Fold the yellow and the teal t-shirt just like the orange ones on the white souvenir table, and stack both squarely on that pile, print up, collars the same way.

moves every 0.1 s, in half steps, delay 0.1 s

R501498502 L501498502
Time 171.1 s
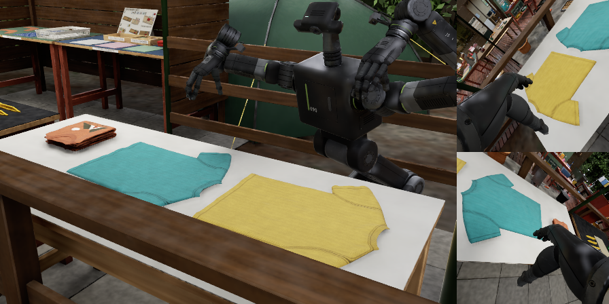C520 R480594657500600500418500443096t515488623i521606624m504606625r487607622l472604602e486577743 L592562547500600500582500557096t515512623i521394624m504394625r487393622l472396602e674562561

R491498508500504500500
R472498516500508500500
R453500525500512500500
R443500528500514500500
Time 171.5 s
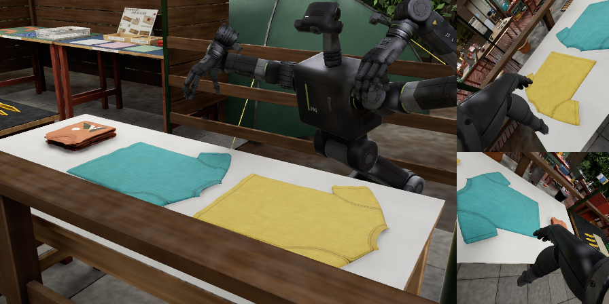C520 R476593659501600500416501446096t515488623i521606624m504606625r487607622l472604602e486577743 L592562547500600500582500557096t515512623i521394624m504394625r487393622l472396602e674562561

R435500532500518500500
R428500536498520501500
R421500540498522501500
R416498541498522501500
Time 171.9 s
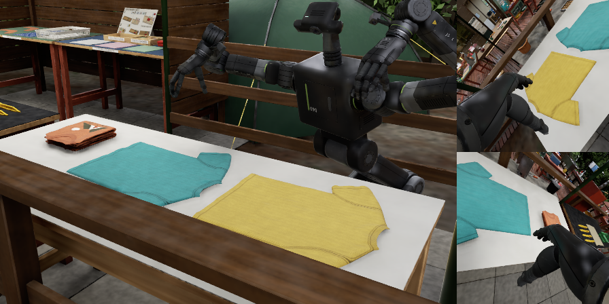C520 R462594666501600500410501457096t515488623i521606624m504606625r487607622l472604602e487579747 L592562547500600500582500557096t515512623i521394624m504394625r487393622l472396602e674562561

R410498543501524502500
R407500546501524502500e504498507
R409500544501524502500
R407498546498526501500
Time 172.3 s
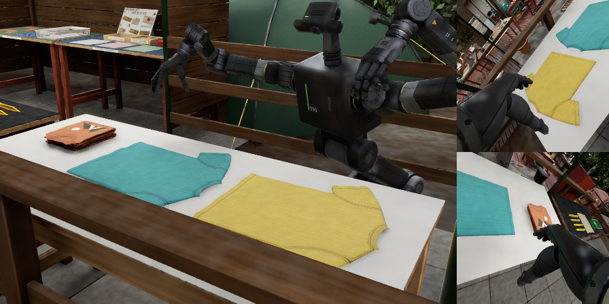C520 R444594674501600500404501473096t515488623i521606624m504606625r487607622l472604602e488580749 L592562547500600500582500557096t515512623i521394624m504394625r487393622l472396602e674562561

R410500543498526501500
R410500543501524502500
R416500541501522502500
R419500538500522503500
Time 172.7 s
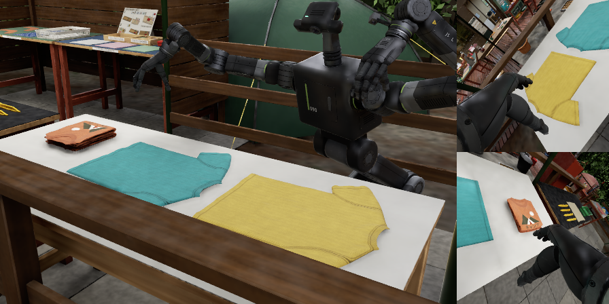C520 R423595684501600500400501492096t515488623i521606624m504606625r487607622l472604602e487580746 L592562547500600500582500557096t515512623i521394624m504394625r487393622l472396602e674562561

R427498534500520503500
R432498532501520502500e492488472
R443498528500516500500
R450498525500514503500
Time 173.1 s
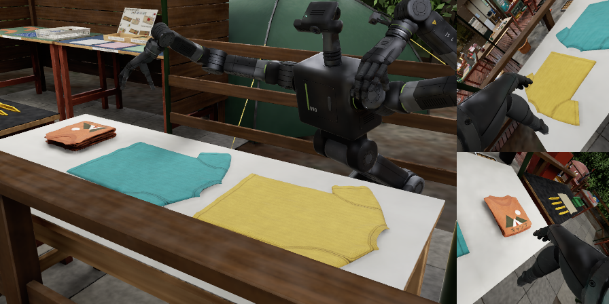C520 R410595690501600500400501504096t515488623i521606624m504606625r487607622l472604602e485579742 L592562548500600500582500557096t515512623i521394624m504394625r487393622l472396602e674562561

R468500517500510503500
R485498507
hold
hold
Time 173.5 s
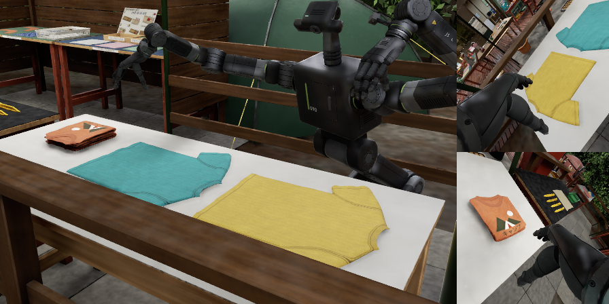C520 R404595693500600500400500510096t515488623i521606624m504606625r487607622l472604602e484578739 L592562548500600500582500557096t515512623i521394624m504394625r487393622l472396602e674562561

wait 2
L501498502
R501496502
R501494502
hold
R503496500
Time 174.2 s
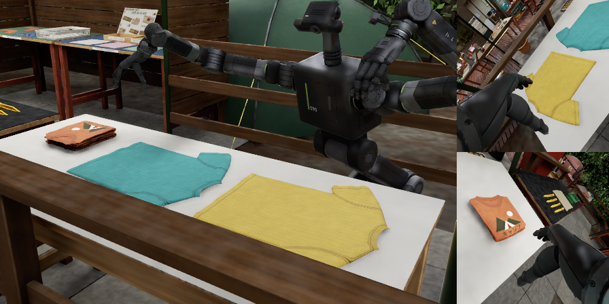C520 R405595693500600500400500510096t515488623i521606624m504606625r487607622l472604602e484578739 L592562548500600500582500557096t515512623i521394624m504394625r487393622l472396602e674562561

hold
hold
B500500501
B500503510
B499508526
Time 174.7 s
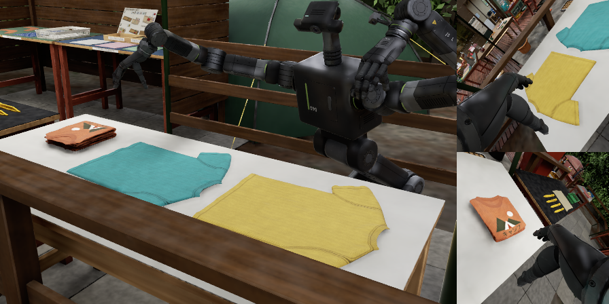C520 R405595693500600500400500509096t515488623i521606624m504606625r487607622l472604602e484578738 L592562548500600500582500557096t515512623i521394624m504394625r487393622l472396602e674562561

B499514544
B498518557
B498520566
B498522570
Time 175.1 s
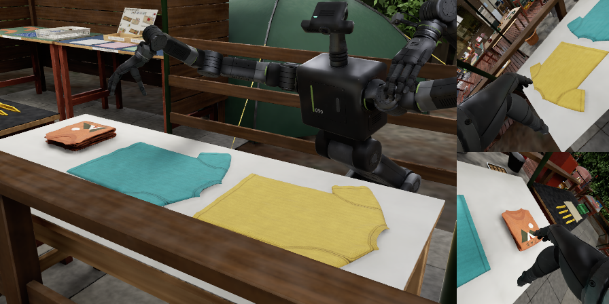C520 R409595661500600500400500496096t515488623i521606624m504606625r487607622l472604602e482578721 L613562542500600500574500567096t515512623i521394624m504394625r487393622l472396602e689562565

B498522571
B498520564
B498517556
B499512542
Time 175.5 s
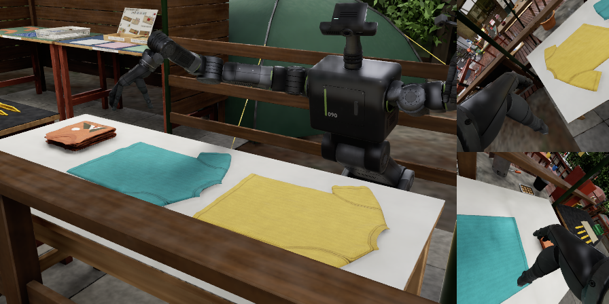C520 R422595616500600500403500477096t515488623i521606624m504606625r487607622l472604602e482578688 L646562538500600500560500580096t515512623i521394624m504394625r487393622l472396602e716562576

B499507524
hold
hold
hold
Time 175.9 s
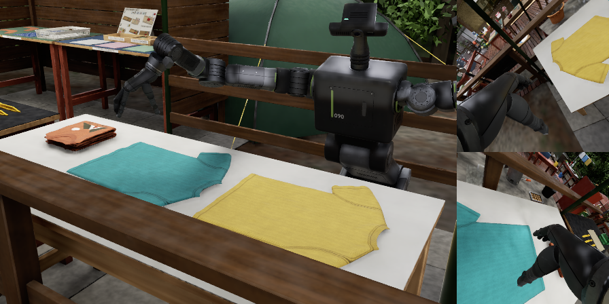C520 R428595603499600500404500471096t515488623i521606624m504606625r487607622l472604602e484578675 L656562539500600500555500584096t515512623i521394624m504394625r487393622l472396602e727562583

hold
hold
hold
L501500502
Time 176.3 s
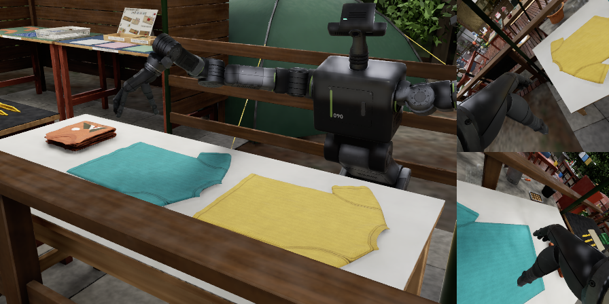C520 R428595603500600500404500471096t515488623i521606624m504606625r487607622l472604602e484578675 L656562539500600500555500584096t515512623i521394624m504394625r487393622l472396602e726562583

R500498503 L503504500501498502500
L505512496503496503500
L506522492504492505500e505520496
L508530488507490505500e505522496
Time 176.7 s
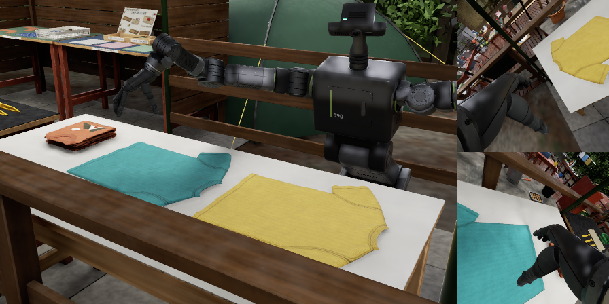C520 R427595603500600500404500471096t515488623i521606624m504606625r487607622l472604602e484578675 L656563539499600501553499585096t515512623i521394624m504394625r487393622l472396602e727563582

L507538486508490506500e505530493
L503546485509488508500e504542486
L495554485511488509500e501546483
L490560485512488508500e497550479
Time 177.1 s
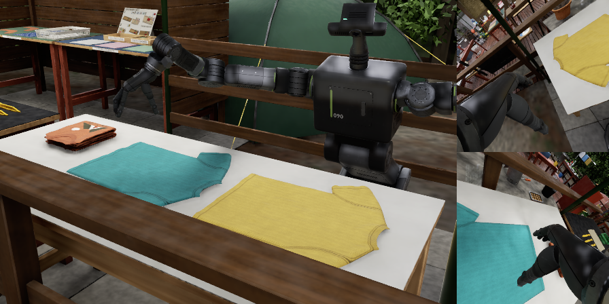C520 R427595603500600500404500471096t515488623i521606624m504606625r487607622l472604602e484578675 L656574535493599508546496589096t515512623i521394624m504394625r487393622l472396602e728572579

L480564486512490508500e493554474
L468566488512490508500
L454566492512492508500
L445568497512494505500e473548457
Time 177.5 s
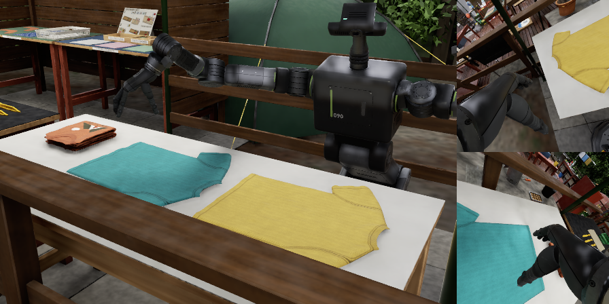C520 R427595603500600500404500471096t515488623i521606624m504606625r487607622l472604602e484578675 L651585533487598516540491591096t515512623i521394624m504394625r487393622l472396602e726581575

L435564504510498502500e468548454
L423558509507502502500e456548446
L415552515e447534445
L409548523503504500500e442526445
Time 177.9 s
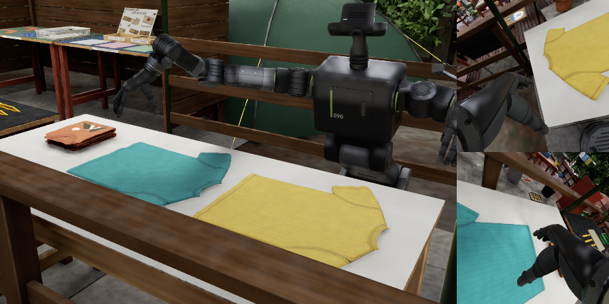C520 R427595603500600500404500471096t515488623i521606624m504606625r487607622l472604602e484578675 L637598534485596522540485591096t515512623i521394624m504394625r487393622l472396602e719590566

L410540530499506498500e439514447
L409536536496508495500e436506447
L412530539493510495500e433496450
L419524541490510495500e435488456
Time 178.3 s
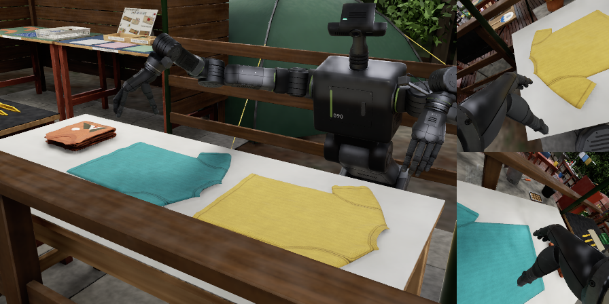C520 R427595603500600500404500471096t515488623i521606624m504606625r487607622l472604602e484578675 L618607540488597522543485589096t515512623i521394624m504394625r487393622l472396602e707594555

L429520543489510494500e436482460
L437518544486510493500e440476464
L447516540486510493500e445474471
L455514536485508495500e448470476
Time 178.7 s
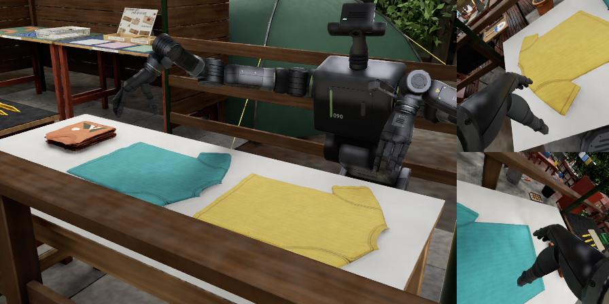C520 R427595603500600500404500471096t515488623i521606624m504606625r487607622l472604602e484578676 L604611548494599514549491587096t515512623i521394624m504394625r487393622l472396602e694590547

L464510531488508495500e453468482
L471510528488506495500e459468486
L480508523489506496500e468472491
L486506517490504498500e474478494
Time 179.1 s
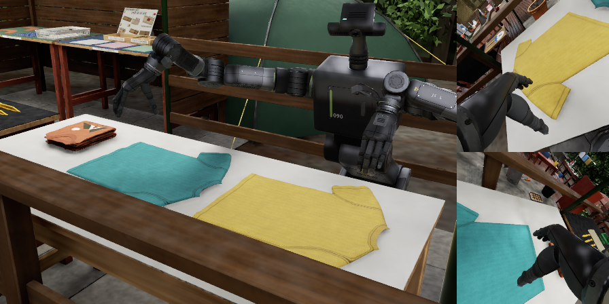C520 R427595603500600500404500471096t515488623i521606624m504606625r487607622l472604602e484578676 L597614554499600505553497585096t515512623i521394624m504394625r487393622l472396602e684584543

L491504513493504498500e480484496
L495502510496502498500e485490497
L498500504e492494499
hold
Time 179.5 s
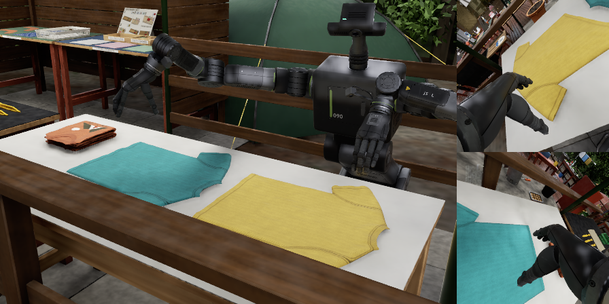C520 R427595603500600500404500471096t515488623i521606624m504606625r487607622l472604602e484578676 L595615556500600500555500584096t515512623i521394624m504394625r487393622l472396602e679580542

hold
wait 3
L504498502
L504496502
hold
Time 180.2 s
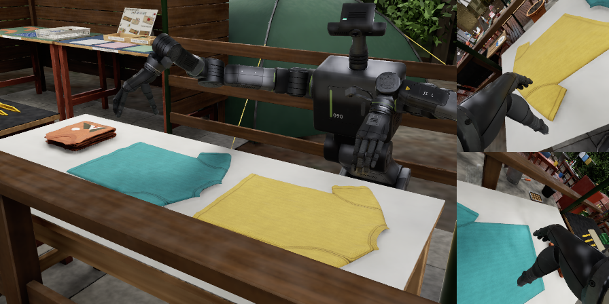C520 R427595603500600500404500471096t515488623i521606624m504606625r487607622l472604602e484578676 L595615556500600501555499584096t515512623i521394624m504394625r487393622l472396602e679579542

hold
hold
R519502497500498500500r500497500l500498501 L501500502t500499500r500504500l500502501
R533508492500494500500t500509502i500496501m500497500r500494500l500496502 L503502503t500491502i500505501m500503500r500506500l500504502
R545512490500490500500t500502501i500498501m500498500r500498500l500499501 L503504503t500499501i500502501m500502500r500502500l500501500
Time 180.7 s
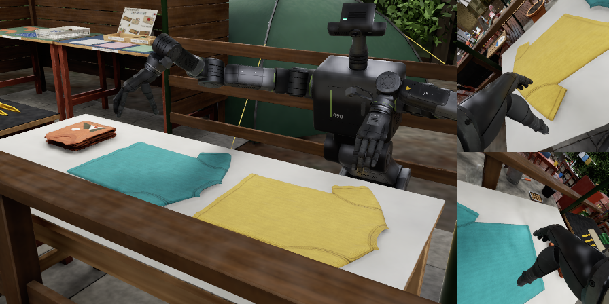C520 R428595603500600500404500471096t515488623i521606624m504606625r487606622l472604603e484578676 L595615556500600501555500584096t515512623i521394624m504394625r487394622l472396603e679579542

R549514489500490500500t500505501i500494501m500495500r500495500l500497502 L503504500t500495501i500506501m500505500r500504500l500503502
R556516488500488500500t500504500i500494500m500495500r500495500l500496502 L503506500t500495500i500506500m500505500r500505500l500504502
R562518486500488500500t500505500m500493500l501493503 L504508502m500507500r500505500l500506503
R565520483500486500500t500504500i500496500r500495500l500498501 L503508503t500496500i500504500r500505500l501506503
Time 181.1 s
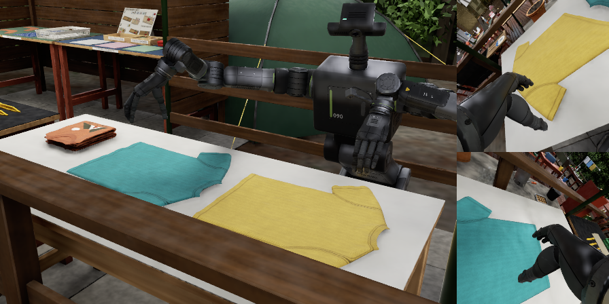C520 R438599600499600500407499464091t515494625i521599626m504601625r488599622l472600605e483581679 L595616556500600501555500584090t515505625i521402626m504399625r488400622l472400605e680580542

R568520484500486500500t500504500i500495500m500493500r500495500l500498501 L501508502t500496500i500505500m500507500r500505500l501506503
R572522483500484500500t500504500i500494500r500495500l500495502 L501508502497500500500t500495500i500505500r500505500
R575522483500484500500t500505500i500495500m500493500r500495500l500493503e499506508 L503508500i500504500m500507500r500505500l500503501
R581524483500482497500t500504500i500495500m500495500r500495500l500493502 L503508500t500496500i500505500m500505500r500505500l500504501
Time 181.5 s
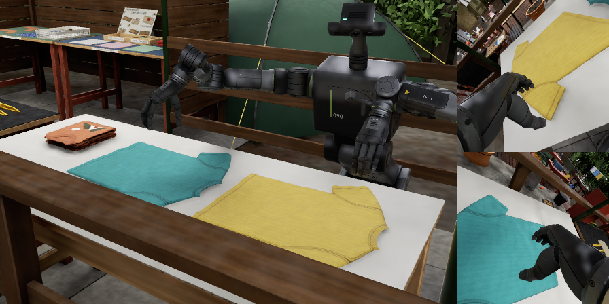C520 R451603597499600500411499455078t515500625i521592625m504594625r488593622l472595607e483583682 L595618556500600500555500584077t515499625i521408625m504406625r488407622l473408608e679581542

R582524482500482497500t500506500i500495500m500495500r500495500l500493501 L503508500t500496500i500505500m500505500r500505500l500506501
R584526481500482500500i500495500m500495500r500495500 L503508503t500496500i500505500m500505500r500505500l500506501
R585528479500482500500t500506500i500495500m500495500r500495500l500495500 L503510503t500494500i500505500m500505500r500505500l500505500
R584526481500482500500i500495500m500495500r500495500l500496500 L501510502t500496500i500505500m500505500r500505500l500504500
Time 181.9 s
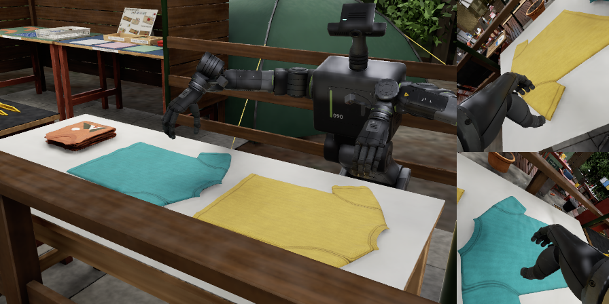C520 R469610592499600500418499443064t515507625i521586625m504586625r488586622l472585609e483586682 L595621556500600499555500584065t515494624i521414625m504414625r488413622l473415609e679583541

R585526479500482500500t500506500i500495500m500493500r500495500l500495500 L503510500t500494500i500505500m500507500r500505500l500504500
R585526479500482500500t500509500i500495500m500495500r500495500l500495500e502506477 L503508500t500491500i500505500m500505500r500505500l500504500
R582526479500482497500t500506500i500495500m500495500r500495500l500495500e502504475 L503508503t500494500i500505500m500505500r500505500l500504500
R579524482500484497500t500504500i500495500m500495500r500495500l500497500e502506475 L503508503t500496500i500505500m500505500r500505500l500504500
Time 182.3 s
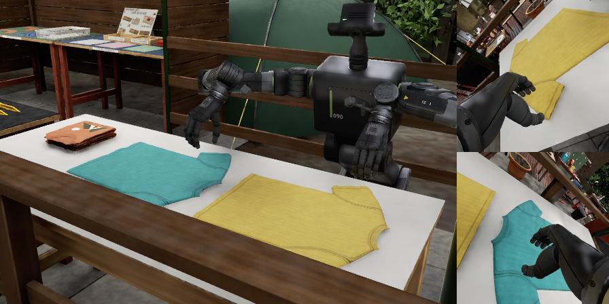C520 R484615588499600500425499434052t515513625i521580625m504580625r488581622l472580609e483587679 L596623556500600499555500584053t515487625i521420625m504420625r488419622l473420609e680584542

R576526481500484500500t500503500i500496500m500495500r500495500e502510469 L501510502t500496500i500504500r500505500l500502500
R572524483500484500500t500508499i500496500m500498500r500497500 L500508500t500492499i500504500
R571524484500484500500t500501500i500499500m500499500 L501508502t501479496i500510498m500505499
R566518485500486500500t500506499i500496499m500497499 L501506502t500499500i500501500m500501500
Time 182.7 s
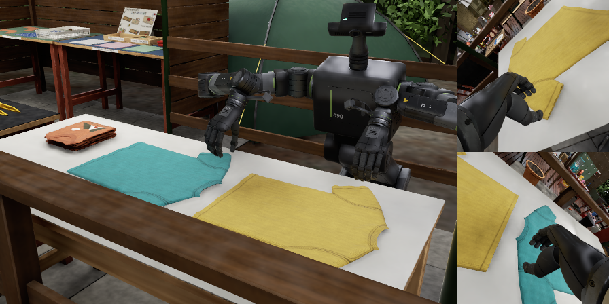C520 R499620584500600500433500426041t515519624i521575625m504575625r488575622l472577609e484589673 L596625556500600500555500584041t515481624i521425625m504425625r488425622l473423609e680585541

R562518486500488500500t500498500i500501500m500499500 L503506503t499505501i500498500
R558518487499488498500i500501500 L503506503
R552518490499488498500 L501506502
R546514489500490500500m500501500 L501504502t500502500
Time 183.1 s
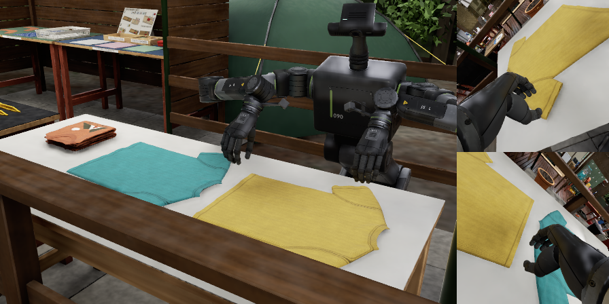C520 R512625581500600500440500420038t515520624i521574625m504574625r488575622l472577609e485591667 L596626557500600499555500584038t515479624i521426625m504426625r488425622l473423609e680586542

R537510491500492500500 L500502503
R526506496
hold
R501498502 L501498502
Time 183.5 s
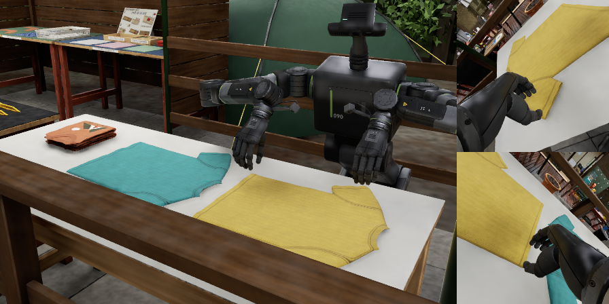C520 R520627579500600500445500417040t515519624i521574625m504575625r488575622l472577609e486593662 L596627557500600500555500584040t515481624i521426625m504426625r488425622l473423609e680586541

hold
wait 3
L498498501
R500498503
hold
